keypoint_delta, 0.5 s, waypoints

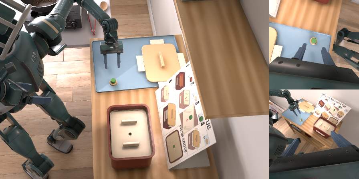R -295 893 587, 63 67 39, 71 -29 -63, 110. L -62 1236 991, 5 88 -46, -99 -1 -12, 52. Base. Camera 1340, 3 82 56, 100 -4 0

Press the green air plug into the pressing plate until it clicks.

R500500500 L503531482500501501499501502 B500500500
